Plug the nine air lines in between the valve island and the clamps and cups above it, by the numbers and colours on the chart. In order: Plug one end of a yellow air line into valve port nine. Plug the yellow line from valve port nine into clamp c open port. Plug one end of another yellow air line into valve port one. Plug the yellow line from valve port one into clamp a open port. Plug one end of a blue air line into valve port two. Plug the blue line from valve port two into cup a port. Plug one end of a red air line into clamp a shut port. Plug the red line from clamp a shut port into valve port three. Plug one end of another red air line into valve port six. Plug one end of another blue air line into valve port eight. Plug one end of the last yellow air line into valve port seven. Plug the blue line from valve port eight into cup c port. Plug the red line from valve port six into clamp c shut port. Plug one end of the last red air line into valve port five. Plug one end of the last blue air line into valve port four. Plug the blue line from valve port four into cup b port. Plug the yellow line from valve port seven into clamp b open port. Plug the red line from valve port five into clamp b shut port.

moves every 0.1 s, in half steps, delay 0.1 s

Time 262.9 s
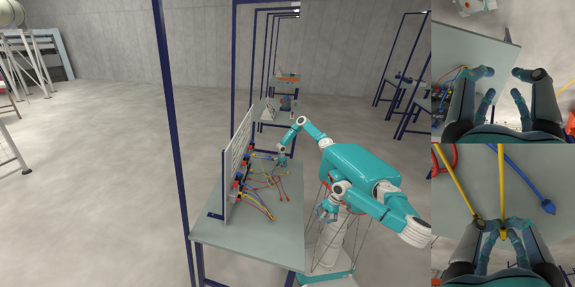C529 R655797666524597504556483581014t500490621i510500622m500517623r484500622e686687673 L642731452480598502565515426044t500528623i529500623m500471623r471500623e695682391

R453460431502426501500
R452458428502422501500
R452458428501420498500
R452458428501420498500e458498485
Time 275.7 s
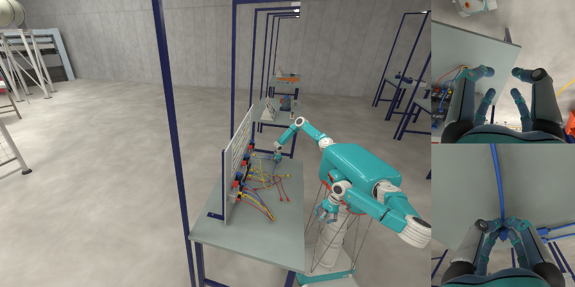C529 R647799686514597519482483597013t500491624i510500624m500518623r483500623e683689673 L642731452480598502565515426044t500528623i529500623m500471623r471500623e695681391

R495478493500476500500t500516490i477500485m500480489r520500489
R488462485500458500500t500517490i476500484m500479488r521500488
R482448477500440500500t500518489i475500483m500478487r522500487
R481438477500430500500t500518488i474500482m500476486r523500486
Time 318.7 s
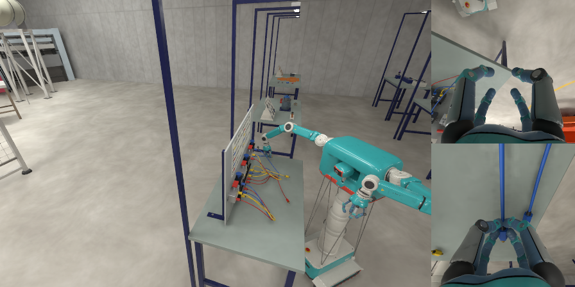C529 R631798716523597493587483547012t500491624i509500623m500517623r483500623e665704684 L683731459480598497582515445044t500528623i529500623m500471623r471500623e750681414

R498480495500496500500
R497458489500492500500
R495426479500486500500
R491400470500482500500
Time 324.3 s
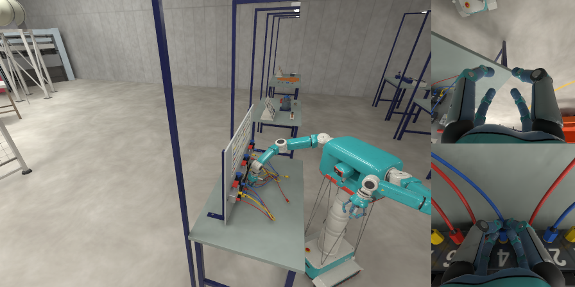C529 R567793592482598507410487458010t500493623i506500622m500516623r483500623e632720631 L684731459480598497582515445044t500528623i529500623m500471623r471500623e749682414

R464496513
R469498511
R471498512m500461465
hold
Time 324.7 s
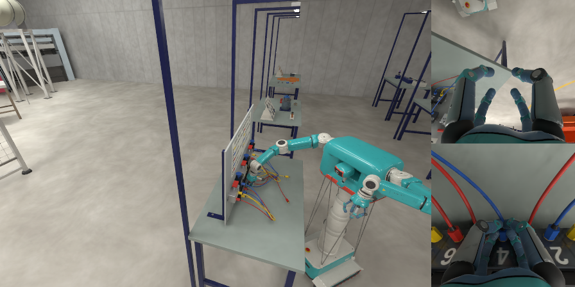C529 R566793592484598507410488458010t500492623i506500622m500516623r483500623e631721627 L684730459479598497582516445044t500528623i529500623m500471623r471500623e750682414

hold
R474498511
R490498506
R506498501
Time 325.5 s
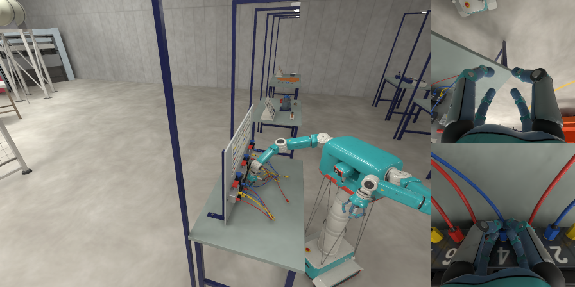C529 R566793592481598507410486458010t500493623i506500622m500516623r483500623e631719630 L683731459480598497582515445044t500528623i529500623m500471623r471500623e749681414

hold
R505498498t500523481i469500471m500466473r535500473
R504498500t500504494i491500491m500484490r516500490
Rt500487499i514500500m500504499r497500499
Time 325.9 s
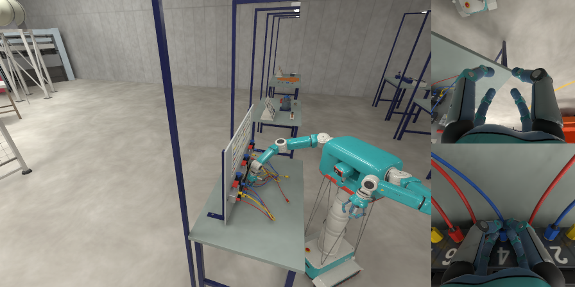C529 R566793592481598507410486458011t500492623i506500622m500516623r483500623e631719630 L683731459480598497582515445044t500528623i529500623m500471623r471500623e749681414

Rt500483500i519500501m500508500r492500500
Rt500482501i521500502m500509501r491500501
Rt500491501i521500503m500508501r492500501
Rt500498501i522500504m500507502r497500501
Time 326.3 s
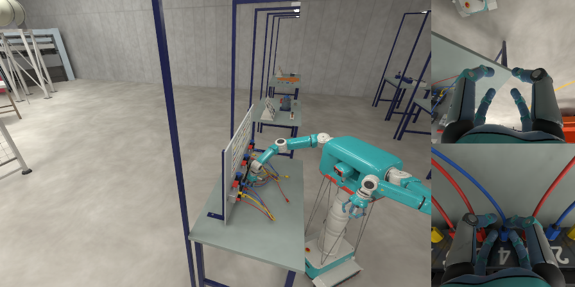C529 R566793593481598508410486458033t500475623i513500619m500521622r476500623e632719630 L683731459480598497582515445044t500528623i529500623m500471623r471500623e749681414

Ri524500504m500508501
R505496496i525500505m500508502r501500500
Rt500501500i527500506m500508502
Ri528500506m500508502
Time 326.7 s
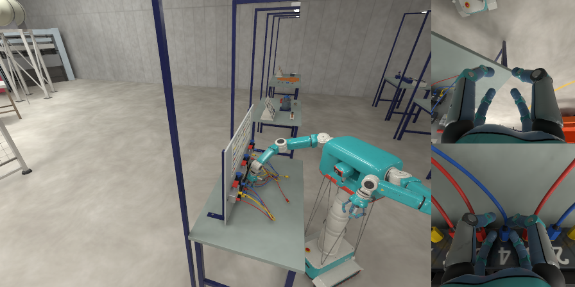C529 R566793593481598508411486457035t500475623i518500620m500523623r475500623e632719631 L683731459480598497582515445044t500528623i529500623m500471623r471500623e749681414

Ri505500502m500503501
Ri490500499m500497499
R502496501t500496500i490500499m500500499r497500500
R507490499
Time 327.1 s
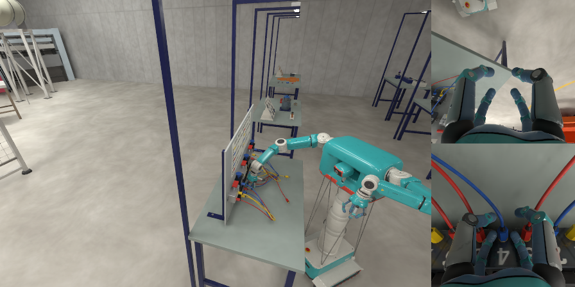C529 R566793592481598507410486458039t500475623i532500624m500528624r475500623e632719630 L683731459480598497582515445044t500528623i529500623m500471623r471500623e749681414

R515478497i498500499r497500500
R525458495
R534438495
R543416500500502500500
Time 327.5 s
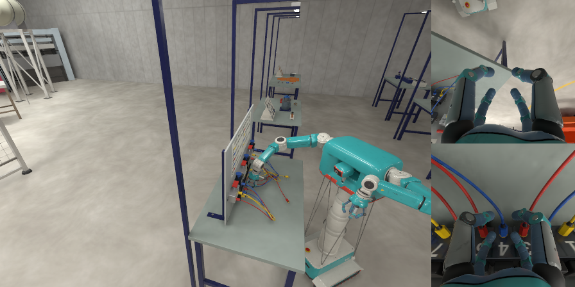C529 R570787591481598507410486458044t500471623i528500623m500529623r472500623e632717634 L683731459480598497582515445044t500528623i529500623m500471623r471500623e749681414

R548404507500504500500
R558410523500508500500
R567430544500512500500e525452574
R576456566500516500500e537460585
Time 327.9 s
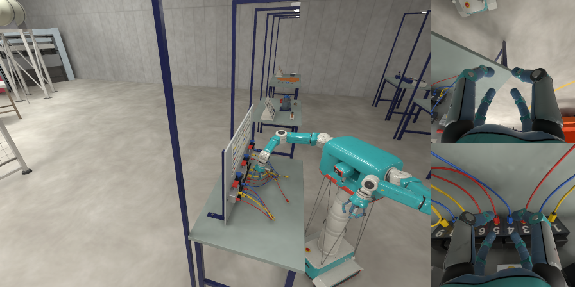C529 R583767596481598509408485463044t500471623i528500623m500529623r472500623e635704649 L683731459480598497582515445044t500528623i529500623m500471623r471500623e749682414

R584478582500520500500e549464593
R587488588500522500500
R590494591500522500500
R590492591500522500500
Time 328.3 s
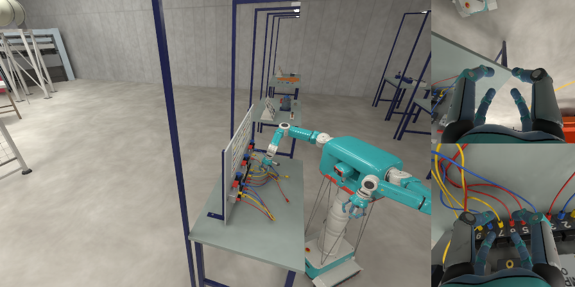C529 R599764611482598511404485475044t500471623i528500623m500529623r472500623e644699664 L683731459480598497582515445044t500528623i529500623m500471623r471500623e749681414

R590492591501522498500
R588490591501522498500
R587492590500522500500
R582496594500522500500
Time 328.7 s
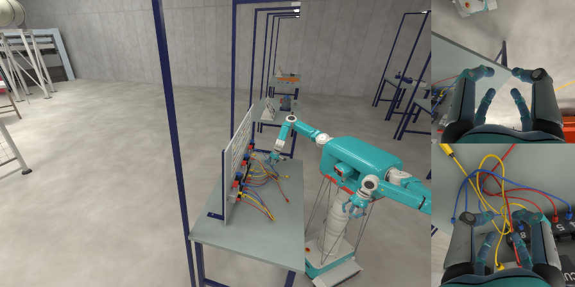C529 R618762631483598515402484492044t500471623i528500623m500529623r472500623e661688680 L683731459480598497582515445044t500528623i529500623m500471623r471500623e749681414

R571500597500522500500
R548512603502520501500
R526524610503518499500
R509532617501518498500
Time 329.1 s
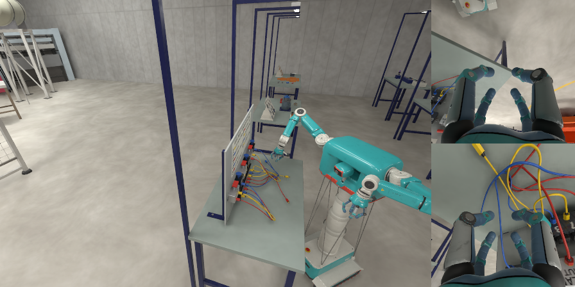C529 R631764652485597518402484507044t500471623i528500623m500529623r472500623e681674686 L683731459480598497582515445044t500528623i529500623m500471623r471500623e749681414

R499536621500518500500e528488503
R497540620502516501500
R495544614502516501500
R492556604502516501500
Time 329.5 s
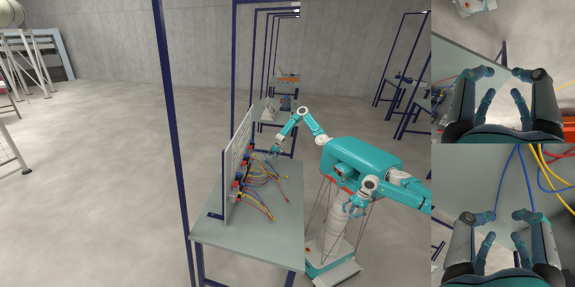C529 R632773678488597520403484520044t500471623i528500623m500529623r472500623e687671686 L683731459480598497582515445044t500528623i529500623m500471623r471500623e749682414

R486572587500514500500
R480586569500514500500
R478590552502512501500
R483572534502508501500
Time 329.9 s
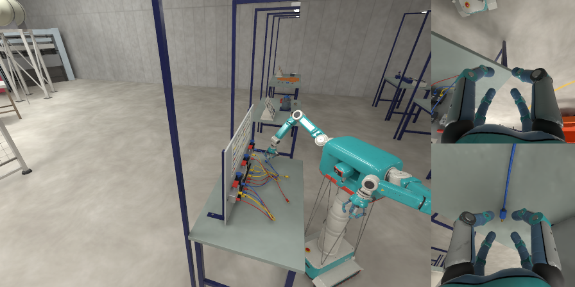C529 R628790695490597521406484530044t500471623i528500623m500529623r472500623e680679687 L683731459480598497582515445044t500528623i529500623m500471623r471500623e750681414

R491546522502506501500
R496520512
hold
R500498500
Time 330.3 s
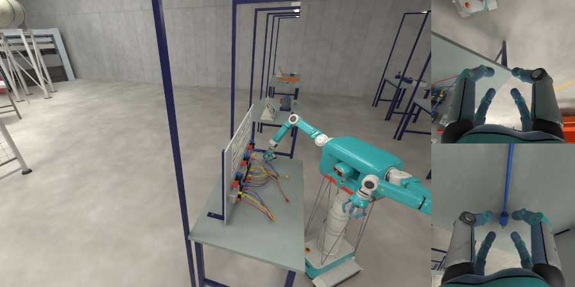C529 R626799699491597522407483533044t500471623i528500623m500529623r472500623e674687687 L683731459480598497582515445044t500528623i529500623m500471623r471500623e750681414

hold
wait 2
R497510501499504502500t500503499i497500499m500497499r504500499
R495522502497508501500t500510496i486500495m500486495r514500495
R496532503498508499500t500504499i495500499m500495499r505500499
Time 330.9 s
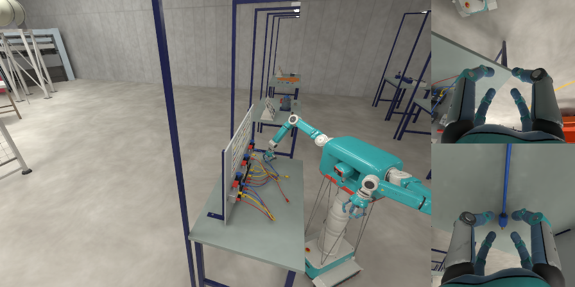C529 R626800699490597522408483535041t500473623i527500623m500528623r473500623e673688687 L683731459480598497582515445044t500528623i529500623m500471623r471500623e749681414

R498532504500506500500t500510497i486500495m500486495r514500495
R501528503t500496503i506500503m500505503r494500503
R502520501t500496502
R500510500
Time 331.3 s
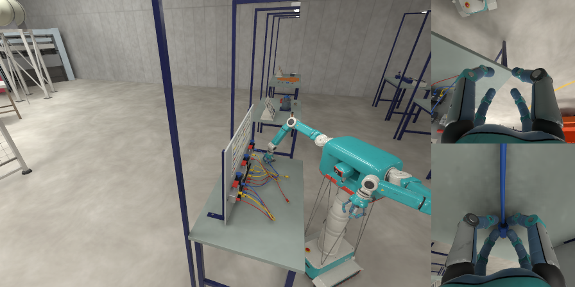C529 R625807700491597522409483539027t500479622i519500621m500520621r481500621e670694686 L683731459480598497582515445044t500528623i529500623m500471623r471500623e749681414

R500506500t500495502i504500501
Rt500494502i504500501r498500500
Rt500493503i505500502
Rt500492503i506500502
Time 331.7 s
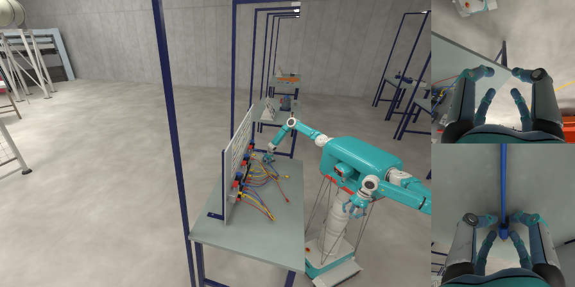C529 R625807700491597522409483539033t500478622i523500622m500525623r474500623e670694686 L683731459480598497582515445044t500528623i529500623m500471623r471500623e749681414

R500502496500498500500t500491503i506500502
R502500492t500499503i500500502m500495500r504500500
R502504492t500502501i497500501r505500500
R503510495t500504501i495500500m500494500r505500500
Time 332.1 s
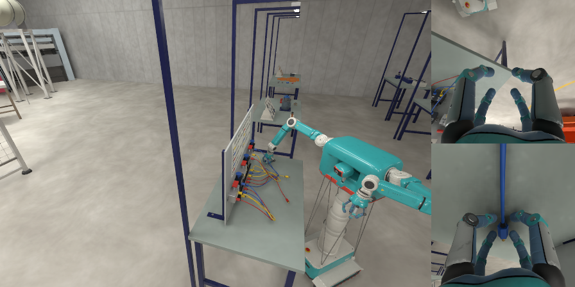C529 R625807699491597522409483538031t500479623i523500623m500523624r476500623e670694686 L683731459480598497582515445044t500528623i529500623m500471623r471500623e749681414

Rt500505500i495500500m500494500r505500500
Rt500504501i495500500m500494500r505500500
Rt500503501m500496500r506500500
Rt500503501i496500501m500500499r500500499
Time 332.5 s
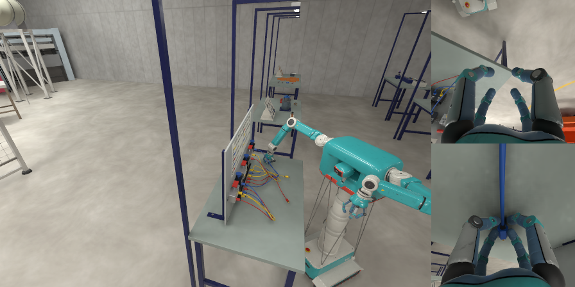C529 R625807699491597522409483538020t500485622i517500622m500519624r480500624e670694686 L683731459480598497582515445044t500528623i529500623m500471623r471500623e749681414

Rt500503501i496500501r500500499
Rt500504500i496500500
Rt500504500i496500500
R499506502t500504500i495500500
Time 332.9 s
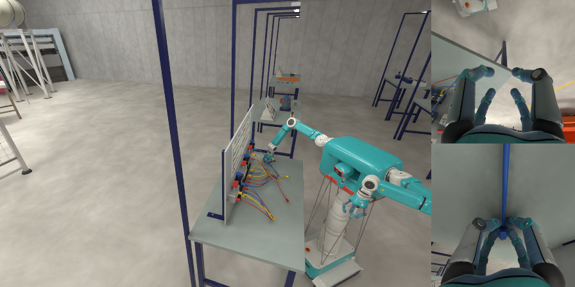C529 R626807699491597522409483538017t500489623i513500623m500520623r479500623e670694686 L683731459480598497582515445044t500528623i529500623m500471623r471500623e749681414

Rt500499500
Ri495500500
Rt500506497i491500495m500491496r509500496
Rt500517490i477500484m500477487r523500487
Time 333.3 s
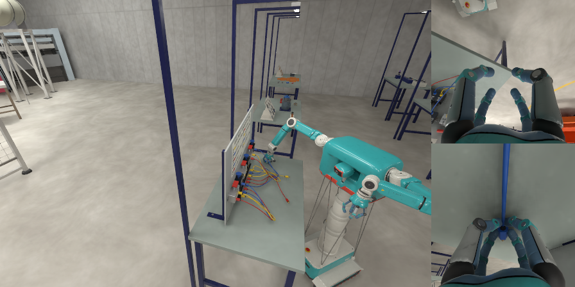C529 R625807699491597522409483538016t500490623i510500623m500519623r480500623e670695686 L683731459480598497582515445044t500528623i529500623m500471623r471500623e749681414

R502502501t500512494i484500490m500484492r517500492
R502498501t500509496i488500493m500489495r511500495
R502486501t500509495i487500492m500488494r512500494
R502470501t500510495i485500492m500486494r514500494
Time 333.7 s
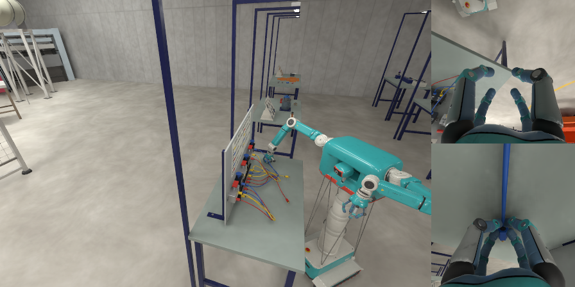C529 R625807699491597522409483538013t500490623i509500623m500517622r482500622e670694686 L683731459480598497582515445044t500528623i529500623m500471623r471500623e749682414

R499456502t500511494i484500490m500485493r515500493
R500454500t500512493i483500489m500484492r516500492
R500468500t500513493i482500488m500483491r518500491
Rt500514492i481500487m500482490r519500490
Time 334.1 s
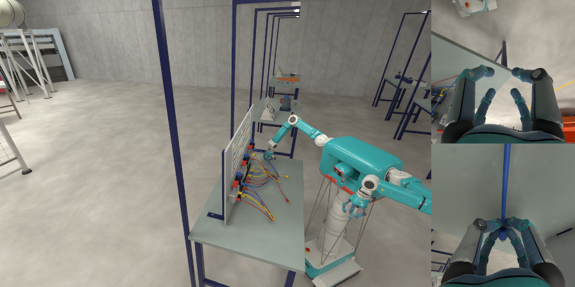C529 R625799699491597522409483538013t500491622i509500623m500517622r482500622e673688687 L683731459480598497582515445044t500528623i529500623m500471623r471500623e749681414

Rt500515491i480500486m500480489r520500489
Ri479500485m500479488r521500488
R503496499500498500500t500516490i477500484m500478487r522500487
R505482494500494500500t500517489i477500483m500477486r523500486
R507460486500490500500t500518489i476500482m500476485r524500485
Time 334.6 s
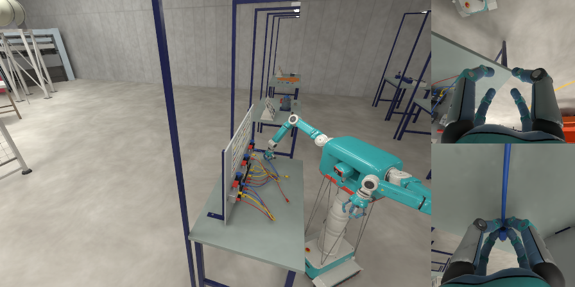C529 R625799699491597522409483537013t500491622i509500623m500517622r482500622e673688687 L683731459480598497582515445044t500528623i529500623m500471623r471500623e749681414

R512430472500484500500t500518488i475500481m500475484r525500484
R517404462500476500500t500519487i474500480m500474483r526500483
R521390455500472500500t500520487i473500479m500473483r527500483
R521386450500470500500i472500478m500472482r528500482e570434495
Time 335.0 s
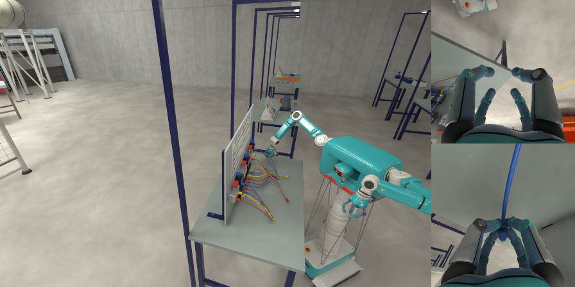C529 R628782692488597521404483523012t500491622i509500622m500517622r482500622e684673687 L683731459480598497582515445044t500528623i529500623m500471623r471500623e749681414

R517390446500468500500t500521485i471500476m500471480r529500480e568448495
R509400439498470499500t500522484i470500475m500471479r530500479
R495422423499470497500t500523484m500470478r531500478
R479442406501470498500t500523483i469500473m500469477
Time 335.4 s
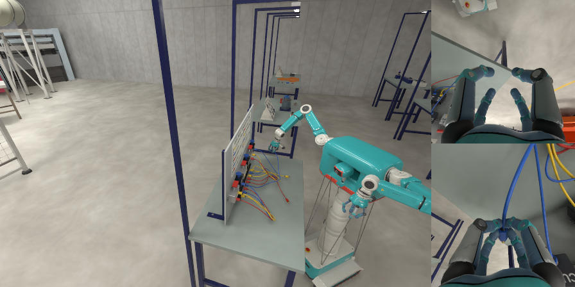C529 R631762681484597517402483504012t500491622i508500622m500516622r483500622e695665686 L683731459480598497582515445044t500528623i529500623m500471623r471500623e749681414

R465458394500470500500t500524482i468500472m500468476r532500476
R458466389500472500500t500521485i471500476m500471479r529500480
R458468386498472499500
R458468384498472499500m500471480
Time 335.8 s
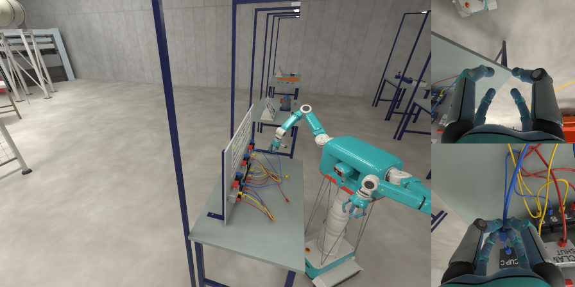C529 R624752659481597514403484482012t500491622i508500622m500516622r483500622e690668686 L683731459480598497582515445044t500528623i529500623m500471623r471500623e749681414

R457472388500472500500
R450478391500474500500
R437496404499480502500
R423516418499486502500
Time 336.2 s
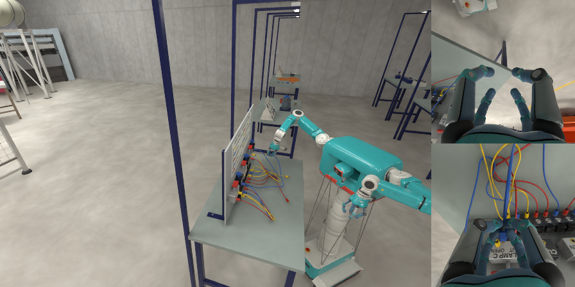C529 R614747635479597510409484463012t500491622i508500622m500516622r483500622e671679684 L683731459480598497582515445044t500528623i529500623m500471623r471500623e750681414

R411534432500492500500e408562443
R408542439500494500500
R414540453t500523484i470500474m500469478r531500478
R427534471499498502500t500525481i467500470m500466474r534500474
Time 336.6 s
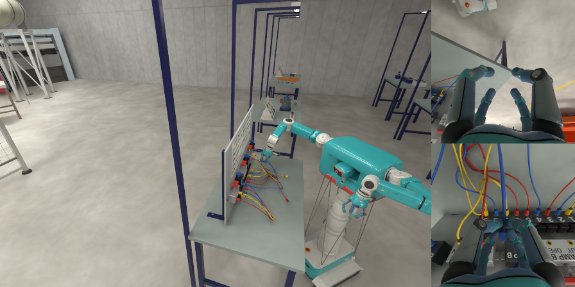C529 R595753619478597508412484455012t500491622i508500622m500516622r483500622e651693672 L683731459480598497582515445044t500528623i529500623m500471623r471500623e750682414

R449524490499498502500t500528478i465500465m500464469r537500470
R470512501t500529476i464500462m500462466r538500467
R489502503t500527479i466500467m500464471r536500471
R499498502t500522485i471500476m500471479r530500479
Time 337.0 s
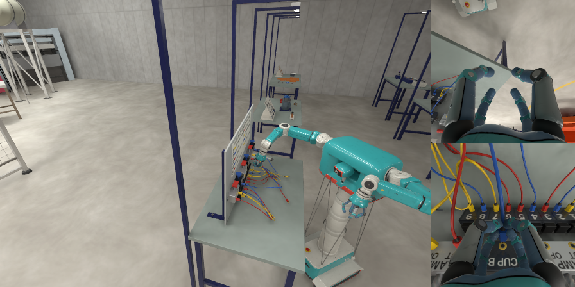C529 R583759615478597507413484454011t500491622i508500622m500516622r483500622e644700664 L683731459480598497582515445044t500528623i529500623m500471623r471500623e750681414

Rt500521485i472500477m500471480r529500480
hold
R499498502
R496496503499502497500
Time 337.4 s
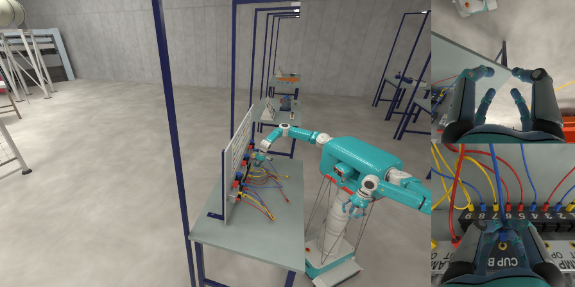C529 R583759616478597507413483454012t500491622i508500622m500516622r483500622e644700664 L683731459480598497582515445044t500528623i529500623m500471623r471500623e749681414

R491496504496504494500
R484494505496506491500
R478494507497506492500
R478496507498504495500
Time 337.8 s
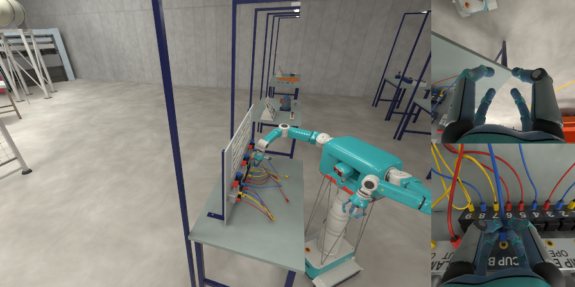C529 R580759617483598506410487458012t500491622i508500622m500516622r483500622e643700663 L683731459480598497582515445044t500528623i529500623m500471623r471500623e749681414

R483498507
R487498507
R491498504t500523484i470500475m500470478r531500478
Rt500526481i467500470m500466474r534500474
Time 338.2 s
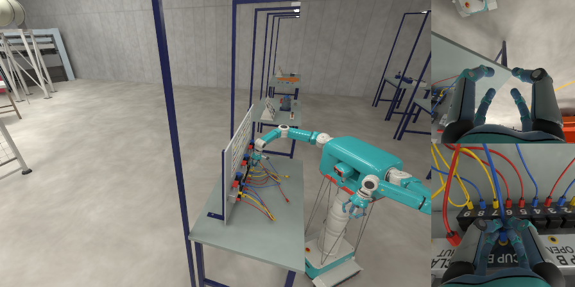C529 R577759617485599505410488458012t500491622i508500622m500516622r483500622e641701660 L683731459480598497582515445044t500528623i529500623m500471623r471500623e749681414

R495498504t500528478i465500465m500464469r537500470
Rt500529476i464500463m500462467r538500467
hold
hold
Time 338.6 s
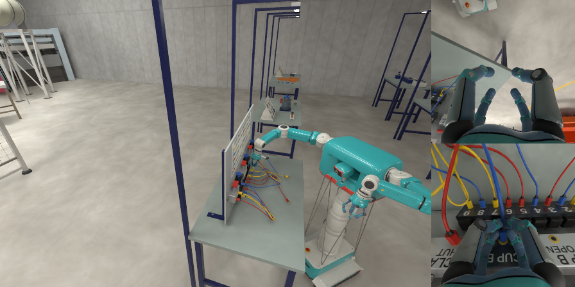C529 R576759618484599506410488458011t500491622i508500622m500516622r483500622e641701660 L683731459480598497582515445044t500528623i529500623m500471623r471500623e749681414

R491496504
R482498509
R477498510
R471496512
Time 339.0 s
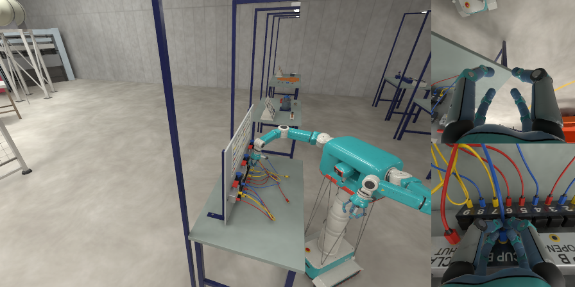C529 R575759618485599505410489458011t500491622i508500622m500516622r483500622e640702659 L684731459480598497582515445044t500528623i529500623m500471623r471500623e749681414

R474498511
R477498510
hold
hold
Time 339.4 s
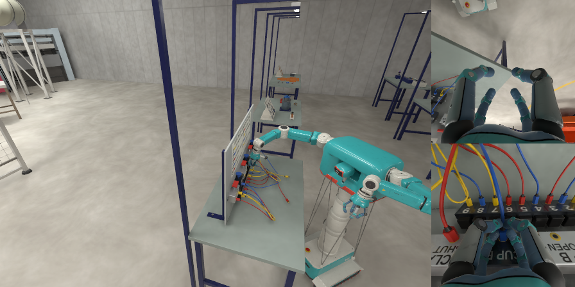C529 R574759618486599505410489458011t500491622i508500622m500516622r483500622e640702658 L684730459480598497582515445044t500528623i529500623m500471623r471500623e750681414

R493498505
R504498500
R507498499
hold
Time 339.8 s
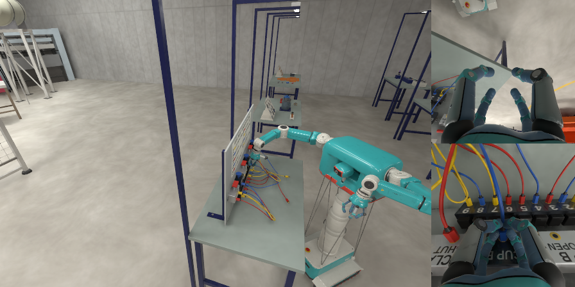C529 R574759618484599506410488459011t500491622i507500622m500516622r483500622e641701659 L683731459480598497582515445044t500528623i529500623m500471623r471500623e749681414

R507498499
hold
Rt500528477i465500464m500463467r538500468
R504498500t500519485i473500476m500471478r530500478
Rt500501496i496500494m500490494r511500494
Rt500486501i515500501m500506501r495500501
Rt500484501i517500501m500509501r492500501
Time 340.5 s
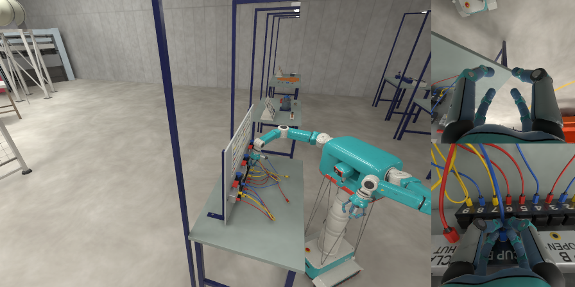C529 R574759618484599506410488459012t500490622i509500621m500516622r482500622e640702659 L683731459480598497582515445044t500528623i529500623m500471623r471500623e749681414

Rt500484502i518500502m500510502r492500502
Rt500492501i509500501m500508501r493500501
R499498502t500499501i503500501r498500501
R499496502t500498500i503500500m500508500r496500500
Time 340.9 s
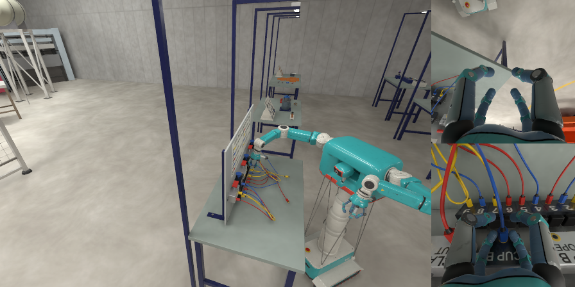C529 R575759618484599506410488459037t500473623i526500623m500524623r475500623e641702659 L683731459480598497582515445044t500528623i529500623m500471623r471500623e749681414

R503488499m500508500
R510478498m500509500r498500500
R524462497r499500500
R540448496500498500500m500501500
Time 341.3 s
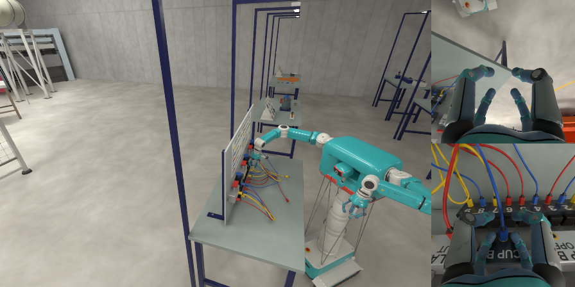C529 R576757618484599506410488458045t500472623i528500623m500530623r472500623e641701660 L683731459480598497582515445044t500528623i529500623m500471623r471500623e749681414

R555442502500490500500m500497500
R565450509500478500500m500496500
R570478516500460500500e548464552
R570504518502442501500
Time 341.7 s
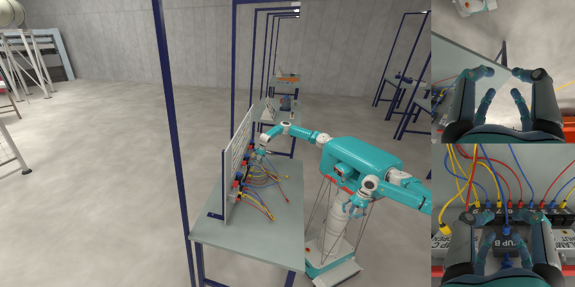C529 R586747618483599505413488451046t500471623i529500623m500530623r472500623e647695667 L683731459480598497582515445044t500528623i529500623m500471623r471500623e749681414

R570520518502428501500
R568530517500422500500
R567532519499422502500
R567532519499422502500
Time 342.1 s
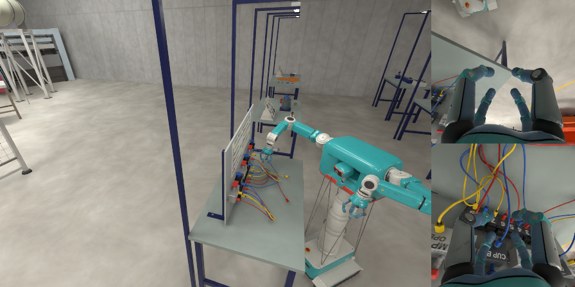C529 R601751622482598496447487416044t500471623i529500623m500529623r472500623e658689677 L683731459480598497582515445044t500528623i529500623m500471623r471500623e749681414

R568532517499420502500
R568534517500420500500
R567534519500420500500
R565534518499422502500
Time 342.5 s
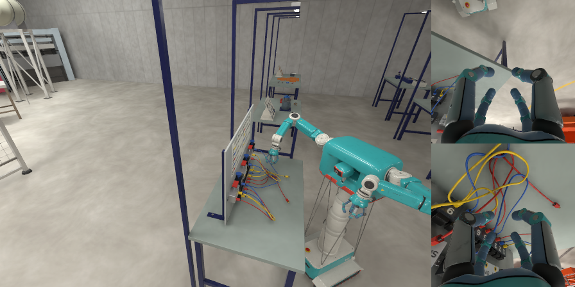C529 R616758625487598486503486401044t500471623i529500623m500529623r472500623e669683683 L683731459480598497582515445044t500528623i529500623m500471623r471500623e749681414

R567534519499420502500
R565532518500420500500
R565534518500420500500
R566534516500420500500
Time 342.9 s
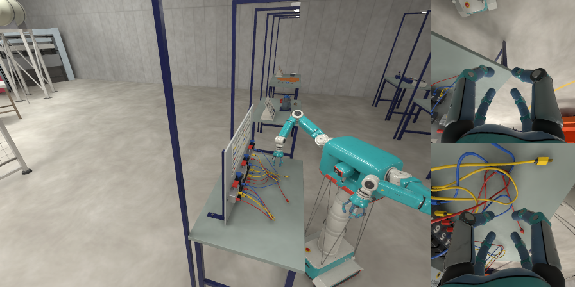C529 R630766628497598480557485419044t500471623i529500623m500529623r472500623e676678685 L683731459480598497582515445044t500528623i529500623m500471623r471500623e749681414

R565534518500422500500
R562538519498422499500
R554544521498420499500
R549550523498420499500
